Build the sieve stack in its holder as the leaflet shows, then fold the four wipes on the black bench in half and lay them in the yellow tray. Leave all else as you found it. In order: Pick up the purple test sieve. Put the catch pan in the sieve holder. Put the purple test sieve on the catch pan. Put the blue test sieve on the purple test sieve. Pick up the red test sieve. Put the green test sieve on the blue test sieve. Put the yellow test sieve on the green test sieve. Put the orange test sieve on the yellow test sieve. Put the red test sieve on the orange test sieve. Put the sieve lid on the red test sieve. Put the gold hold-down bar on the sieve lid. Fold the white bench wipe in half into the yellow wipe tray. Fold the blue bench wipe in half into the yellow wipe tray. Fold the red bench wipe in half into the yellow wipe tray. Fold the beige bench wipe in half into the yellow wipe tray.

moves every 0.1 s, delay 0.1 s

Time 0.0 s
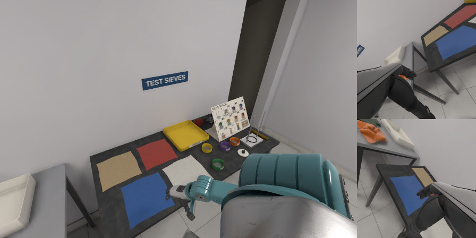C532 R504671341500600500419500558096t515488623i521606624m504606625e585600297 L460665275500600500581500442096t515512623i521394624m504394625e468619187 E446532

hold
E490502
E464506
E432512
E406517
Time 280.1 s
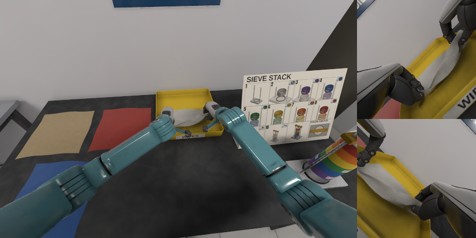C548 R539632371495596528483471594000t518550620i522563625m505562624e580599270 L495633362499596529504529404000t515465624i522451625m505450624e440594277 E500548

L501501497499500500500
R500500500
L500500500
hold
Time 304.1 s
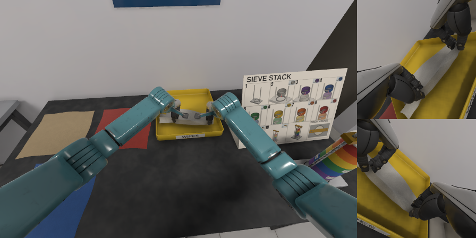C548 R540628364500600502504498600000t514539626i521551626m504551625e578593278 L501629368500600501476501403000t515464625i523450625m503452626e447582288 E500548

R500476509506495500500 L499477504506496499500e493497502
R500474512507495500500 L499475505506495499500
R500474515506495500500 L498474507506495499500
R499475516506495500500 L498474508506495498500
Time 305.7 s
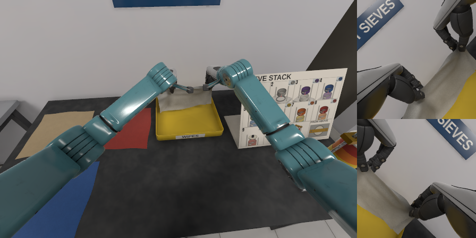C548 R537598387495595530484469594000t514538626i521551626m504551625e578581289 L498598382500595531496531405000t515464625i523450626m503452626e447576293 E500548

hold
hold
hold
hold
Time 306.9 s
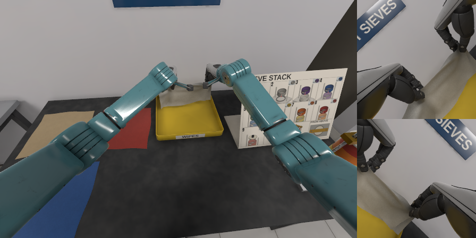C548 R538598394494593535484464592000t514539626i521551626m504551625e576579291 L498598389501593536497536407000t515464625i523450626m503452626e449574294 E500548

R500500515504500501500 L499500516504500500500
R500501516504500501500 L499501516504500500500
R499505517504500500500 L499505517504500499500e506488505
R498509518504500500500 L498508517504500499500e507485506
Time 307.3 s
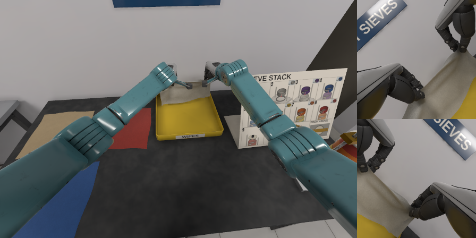C548 R538599401493591541485459590000t514539626i521551626m504551625e573576293 L498599396501591541497541409000t515464625i523450626m503452626e453571295 E500548

R498512513503500501500 L498512513503500500500e507489504
R499513507503500501500 L499514507503500500500e504495502
R501516497 L500515498e496503499
R501516489 L500516489e488509497
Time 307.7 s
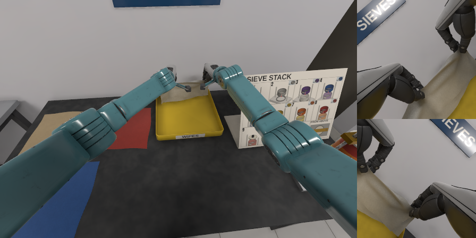C548 R537604406492589544485455588000t514539626i521551626m504551625e568573295 L497604401501589545497545411000t515464625i523450626m503452626e456566297 E500548

R502516484 L501517483
R503515482 L502515482
R503513481 L502514482
R502512480 L502512481
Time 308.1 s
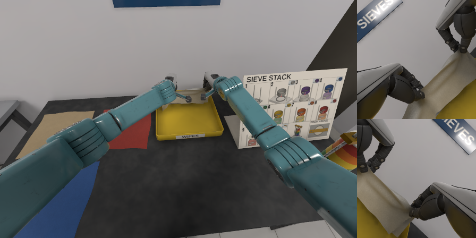C548 R538611399492589545485455588000t514539626i521551626m504551625e572581290 L498611394501589546497546411000t515464625i523450626m503452626e450571295 E500548

R502510480 L502510479
R502510479e513515484 L502509479
R502510480 L502509480
R502511480 L501510481
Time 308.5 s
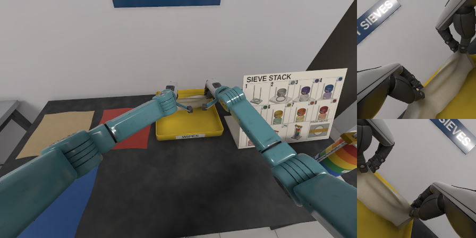C548 R539615390492589545485455588000t514539626i521551626m504551625e577589282 L499615385501589546497546411000t515464625i523450626m503452626e445578291 E500548

R502511482 L502512482
R502512483 L502513483e493509494
R502514484 L502514484
R501514485 L502513485
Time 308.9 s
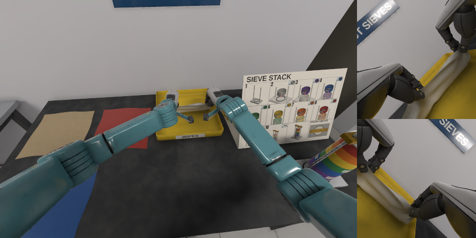C548 R540620382492589545485455588000t514539626i521551626m504551625e580594276 L500620378501589546497546411000t515464625i523450626m503452626e442583288 E500548

R501513486 L501513485
R502513486 L501513486
R502513487 L501514487
R501512488499500499500 L501513488499500500500
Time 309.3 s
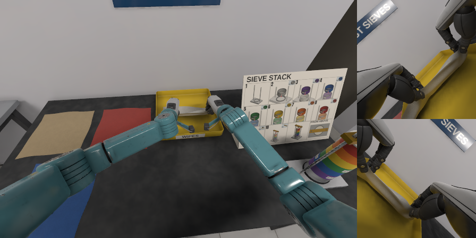C548 R540626376492589545485455588000t514539626i521551626m504551625e582599269 L501626371501589546497546411000t515464625i523450626m503452626e440587284 E500548

R501512489 L501512489
R501512489 L501511489499500500500
R502511489499500500500 L501511489
R501510489 L501510490499500500500
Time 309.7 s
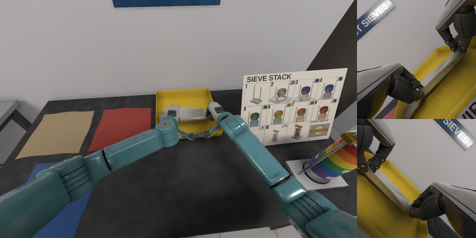C548 R541631371493590544485456588000t514539626i521551626m504551625e582601265 L501631366502590544497544410000t515464625i523450626m503452626e440590281 E500548

R501510489498500500500 L501510489498500500500
R501509490 L501509489
R501505493 L501505493
hold
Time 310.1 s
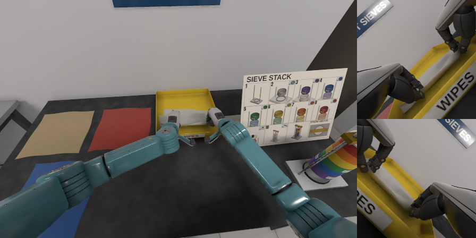C548 R541635366493590542485457589000t514539626i521551626m504551625e583603261 L502635362502590543497543410000t515464625i523450626m503452626e439592279 E500548

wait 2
Rt502513496i499493498m500497499 Lt501487496i498507497m501503498
Rt501505497i500503500m500503499 Lt500494497i498499499m501496499
Rt501495499i500507499m500510500 Lt500502499i499490500m501488500
Rt501492499i500512500m500512500 Lt500506500i499488500m500485501
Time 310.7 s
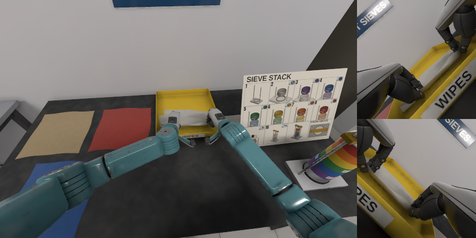C548 R541635366493591542485458589000t514538625i521551626m504551625e584603260 L502635362502590543497543410000t515464625i522449626m504450626e439593279 E500548

Rt501490500i500513499 Lt500508500i499488500m500489500
Rt500494500i500508500 Lt500505500i500494500
Rt500498500 Li500498500m500499499
hold
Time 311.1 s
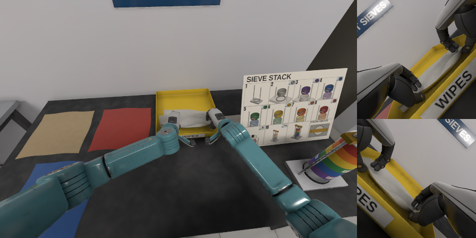C548 R541635366493591542485457589018t515530624i521564625m504563625e584603260 L502635362501590543497543410017t515469624i521437625m504436626e439593279 E500548

Ri500499500
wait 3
R500500500498500499500 L500500500497500500500
R500500499494500499500 L500500499494501501500e499493506
R500499498491500499500 L501499498491501501500
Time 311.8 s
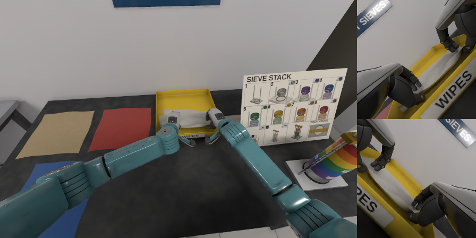C548 R541635366493591542485458589018t515530624i521563625m504563625e584603261 L502635362501591542497542409018t515469624i521437625m504437625e439592279 E500548

R500499498490500498500 L501498498490500500500
R500499497489500498500 L501498497489500500500
R500498497489500498500 L501498497489500501500
R500497496488500498500 L501498496488500501500
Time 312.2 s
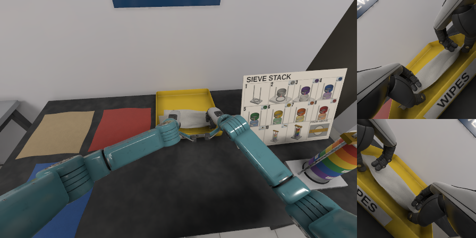C548 R541635364496596527484472595018t515530624i521563625m504563625e584600265 L502635360501596528496528404018t515470624i521437625m504437625e439589282 E500548

R500497495487500498500 L501498495487500500500
R501496495488500498500 L500496495488500500500
R501494495489500499500 L500494495489500501500
R501490494491500499500 L501490494491500501500
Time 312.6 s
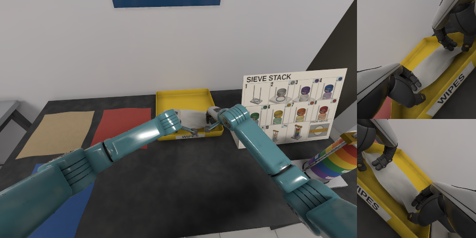C548 R542634362499599510483490598018t515530624i521563625m504563625e584597271 L502634357501599510496510401018t515470624i521437625m504437625e441586285 E500548

R501484494494500499500e504493508 L501483494494500500500
R500481493e507495505 L501481492497500500500
R500481492 L500481492
R499482492501500500500 L499482492501500500500
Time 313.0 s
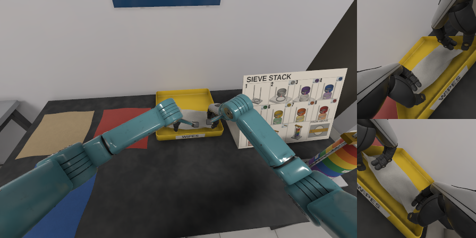C548 R542628359500600501483499599018t515530624i521563625m504563625e585594274 L503628354500600501496501400018t515470624i521437625m504437625e441584287 E500548

R498483492502500500500 L498483492502500500500e491496502
R498484492502500500500 L497484492502500500500
R498484492502500500500 L498484492502500500500
R497485491502500501500 L498486492502500500500
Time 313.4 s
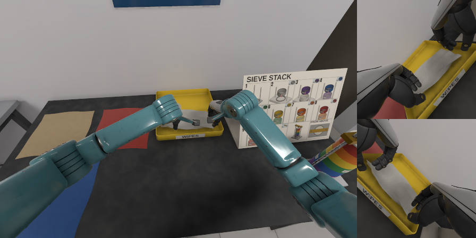C548 R542620355500600503483497599018t515530624i521563625m504563625e587594273 L502620351500600503496503400018t515470624i521437625m504437625e438583288 E500548

R497487491 L498487492
R498488492501500500500 L497488492501500500500
R498488493502500500500 L497488492502500500500
R498489492 L498489492
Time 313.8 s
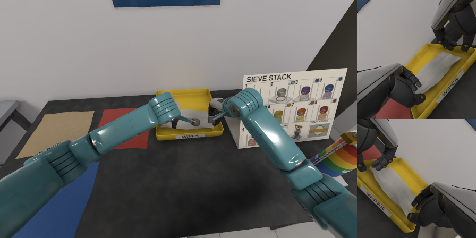C548 R540614351499600506483494598018t515530624i521563625m504563625e588594272 L501614347500600506496506400018t515470624i521437625m504437625e435582287 E500548

R499490492502500500500 L499490492501500500500
R499493494 L499493494501500500500
R499496497 L499497497
hold
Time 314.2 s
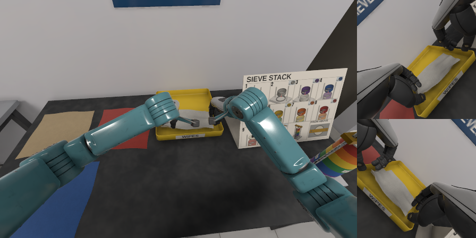C548 R540610348499600509484491598018t515530624i521563625m504563625e589595271 L500610344501600509496509400018t515470624i521437625m504437625e434582287 E500548

L500500500
hold
R498500501 L499500500500499500500 B500500499
R494500502500499500500 L494500500 B500500496
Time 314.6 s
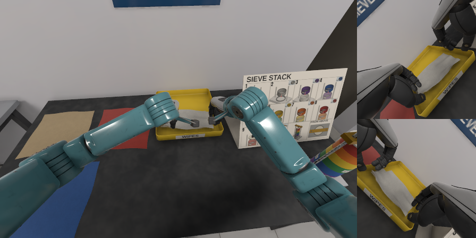C548 R540609348499600509483491598018t515530624i521563625m504563625e589595272 L500610344500600508496508400018t515470624i521437625m504437625e433582287 E500548

R489500502500498500500 L489500499500498500500 B500499491
R484500503500497500500 L485500499500497500500 B500497487
R481500504500496501500 L482500499500496500500 B500496484
R479500504500496501500 L479500499500496500500 B500496481
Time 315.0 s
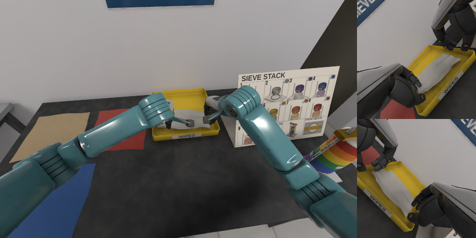C548 R534609349499600508480492598018t515530624i521563625m504563625e585594274 L495610344500600509500509400018t515470624i521437625m504437625e430583285 E500548

R477500503500496500500 L478500498500496500500e483498495 B500497480
R477500503500496500500 L478500497500496500500 B500497481
R479500502500496500500 L480500498500497501500 B500497484
R483500502500497500500 L484500498500497501500 B500497486
